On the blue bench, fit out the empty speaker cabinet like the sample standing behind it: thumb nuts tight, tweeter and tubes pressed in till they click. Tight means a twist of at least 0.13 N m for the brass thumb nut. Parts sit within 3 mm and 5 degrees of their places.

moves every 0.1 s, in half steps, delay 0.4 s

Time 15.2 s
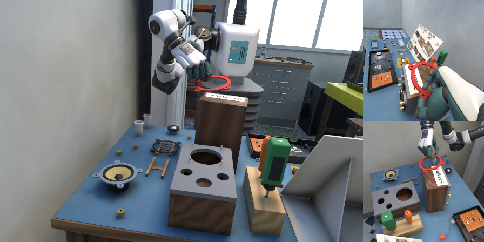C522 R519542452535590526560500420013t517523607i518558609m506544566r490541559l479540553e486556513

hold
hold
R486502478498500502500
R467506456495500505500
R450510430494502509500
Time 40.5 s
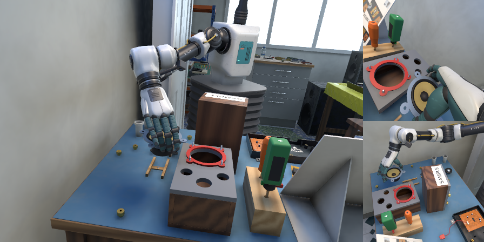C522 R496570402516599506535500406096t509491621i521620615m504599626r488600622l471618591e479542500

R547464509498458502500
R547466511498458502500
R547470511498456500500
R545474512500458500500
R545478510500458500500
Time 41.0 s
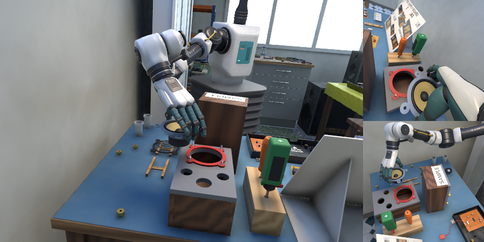C522 R506563403512599511565500424096t509491621i521620615m504599626r488600622l471618591e489542491

R543486510498458502500
R541504510498458500500
R537522511498458500500
R530538508500466500500
R522544508500476500500
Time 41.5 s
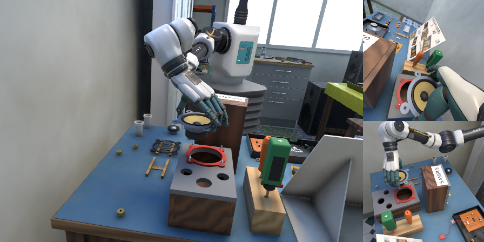C522 R517558405507599514588500452096t509491621i521620615m504599626r488600622l471618591e502538482

R512530508
R503510507498496500500
hold
hold
hold
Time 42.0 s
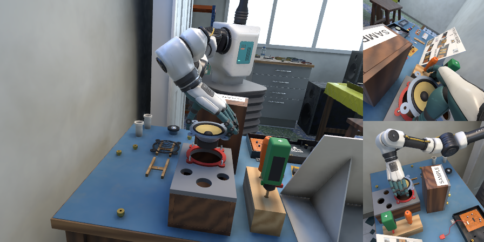C522 R524566406503599515598500478096t509491621i521620615m504599626r488600622l471618591e512535477

hold
hold
R503494506
hold
hold
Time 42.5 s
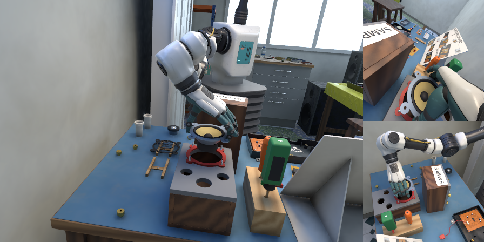C522 R524567406503599514598500479096t509491621i521620615m504599626r488600622l471618591e512536478

hold
R501502504494500501500
R501512506488500502500
R502522508482500503500
R500526508478500502500
R500528508478500502500
R502530508478500502500
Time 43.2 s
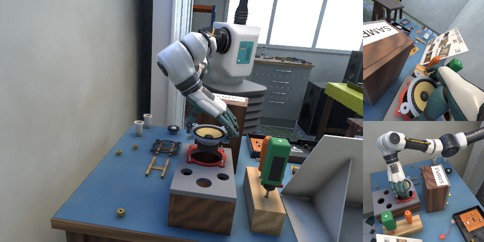C522 R524568406503599512598500479096t509491621i521620615m504599626r488600622l471618591e512537478

R503524507480500502500
R503520506484500501500
R501508504490500502500
R501500504
R501492504498500500500
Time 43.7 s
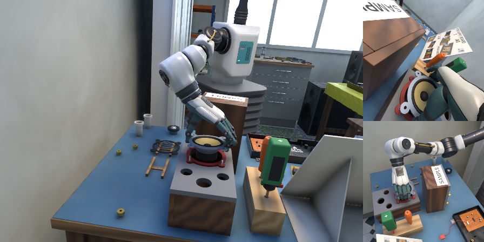C522 R524576406501600496598499479096t509491621i521620615m504598626r488600622l471618591e503548486

hold
hold
R499496504493500503500
R499498504485500507500
hold
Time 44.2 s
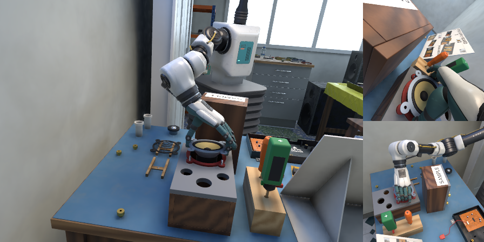C522 R524578406500600490598498479096t509491621i521620615m504598626r488600622l471618591e499552490

R501494504493500503500
hold
hold
hold
hold
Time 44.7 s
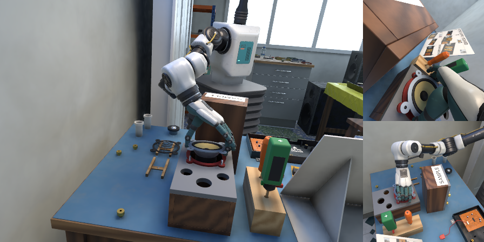C522 R523579406497599484598500479096t509491621i521620615m504598626r488600622l471618591e496553492

hold
hold
R500492502
hold
hold
R501494504
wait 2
R501494504
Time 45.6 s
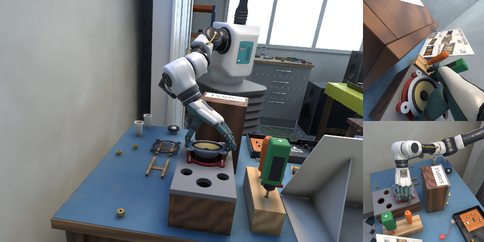C522 R523579406497599483598500479096t509491621i521620615m504598626r488600622l471618591e496553492

R503498504
R503500504
R503502504
R501502504
R501502504
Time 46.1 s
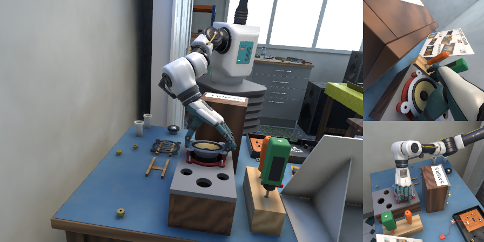C522 R523579406497599483598500479096t509491621i521620615m504598626r488600622l471618591e496553492

Rm500507499r499505500
Rm500512499r498508499
Rm500515498r497509499
Rm500512499
Rt501506500m499502500r499498501
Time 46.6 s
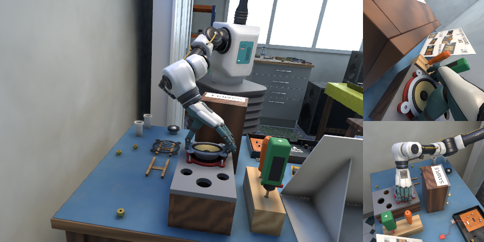C522 R524580406497598483598500479096t509491621i521620615m504597626r488600622l471618591e496554493

R503494504500502500500t503507500m500493501r501490502
R500496502500504500500t505508500m500490501r502489502
Rt504510500m500486501
Rt502511500m500482501r502494501
Rt499511500m500479501
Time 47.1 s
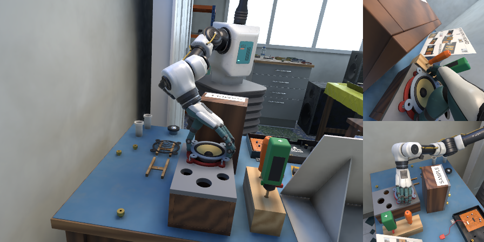C522 R523581406497598483598500479096t508498622i521620615m504614624r485610621l471618591e496554493

Rt496510500m500479501r502496501
hold
Rt494494501i501492505m500512498r499513496
Rt496501503m500516497r498518493
Rt498509504i501492505m501520494r498519492
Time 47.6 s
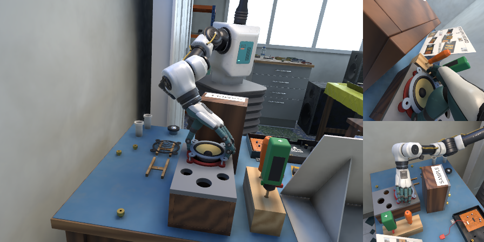C522 R523581406496599483597500478096t514498621i521620615m504606624r487606621l471618591e496554493

R501498504t501512504i500492505m500511497r499505498
Rt501512503i499493504m500499501r500496502
R503498504t501507501i499492504m500493503r501492504
Rt501501500m500492503
Rt500492498
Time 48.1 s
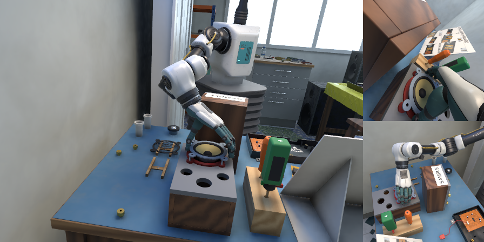C522 R523581406496598483597500477096t509495624i522613619m504619622r485621615l471618591e496554493

Rt498486496i499491504
hold
Ri499492503
R498500502t499497498i500497501
Ri501505498
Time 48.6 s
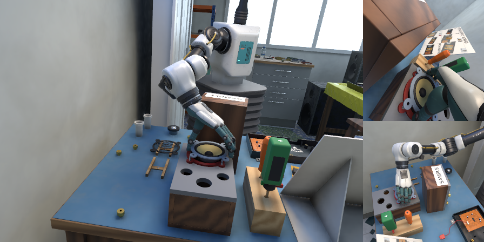C522 R524581406497598483597499478096t509495624i522611622m504616623r486616618l471618591e496554493

Ri502512494
R501496504i502512494
R501490504t505498500i499503497m500501496r501500498l501495505
R501474504t507491496i499508493m500506492r501506494l501500500
R501452504502502500500t505490495m500506493
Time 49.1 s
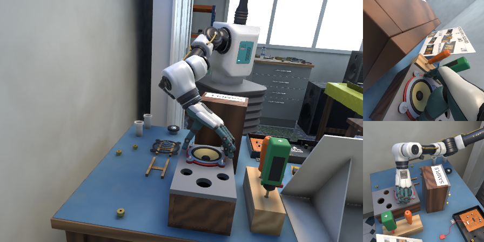C522 R523581406497599483597499478096t507484620i521606624m504615623r486616618l471618591e496554493

R498440502512510498500t502492495i500507494l500502498
R494442501523518493500i500503497m500502499
R492454502531524490500t502499499
R492466502530524488500
R492474502526522489500
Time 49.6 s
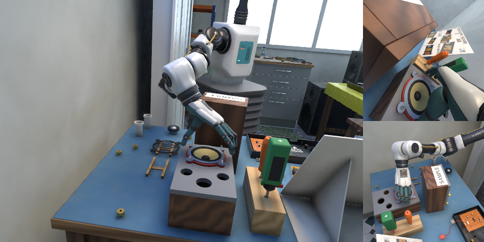C522 R523578406497599483597500477096t513476617i521618617m504619617r487620614l472616593e496553492

R494478501522518490500
R496486503
hold
R501496506500500500500
hold
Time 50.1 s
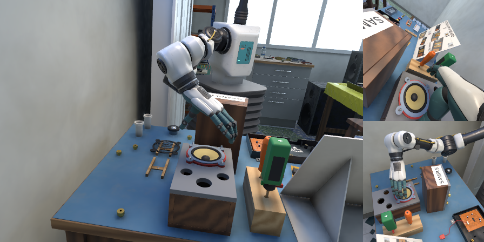C522 R522568406503600505592499461096t515473614i521621614m504621616r487622612l472617593e501546486

R501496504
B498502495
B493509482
B487519463
B482528447
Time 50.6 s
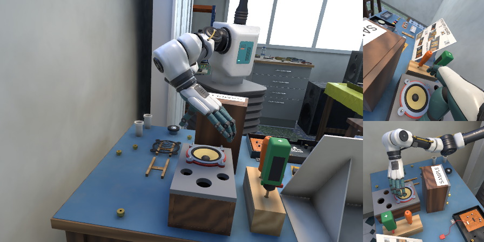C522 R521567407506599511590499457096t515473614i521621614m504621616r487622612l472617593e502544484

B479533439
B478533438
B481527448
B487519463
B495509483
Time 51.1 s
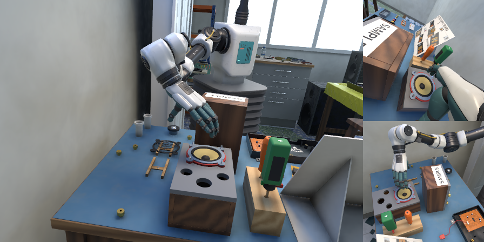C522 R509567418507599511586499449096t515473614i521621614m504621616r487622612l472617593e497544498

hold
hold
hold
hold
hold
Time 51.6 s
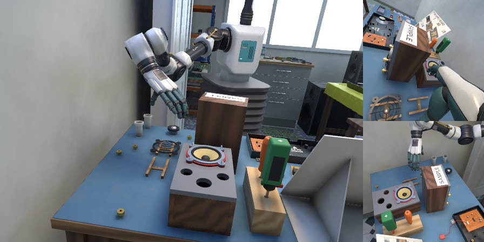C522 R492566444509599508577499436096t515473614i521621614m504621616r487622612l472617593e493544523

hold
hold
hold
hold
hold
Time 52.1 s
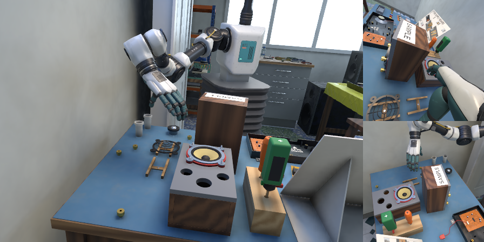C522 R492567442509599509577499436096t515473614i521621614m504621616r487622612l472617593e493544522

R502516520500490500500
R503538534500480498500
R502562551502468498500
R501570557502462498500
R502576563504458497500
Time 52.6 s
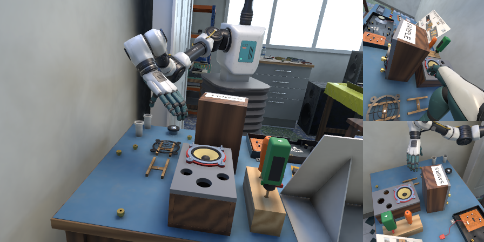C522 R492567442509599509577499436096t515473614i521621614m504621616r487622612l472617593e493544522

R502578565503458495500
R502580565503458495500
R502580563504460497500
R503574548502468498500
R502560532502480500500
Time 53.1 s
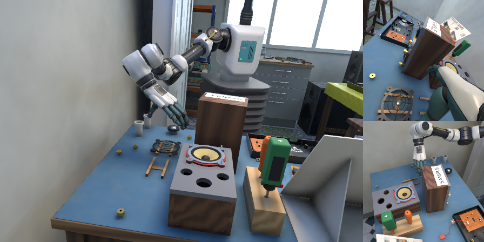C522 R492581453508599512591498458096t515473614i521621614m504621616r487622612l472617593e489549529

R503536518502490500500
hold
hold
R500494502
hold
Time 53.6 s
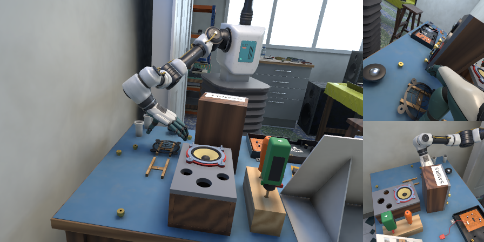C522 R492600465506599516599496485096t515473614i521621614m504621616r487622612l472617593e490555533

hold
Rt485501500
R503496504t482511504
Rt483511504
hold
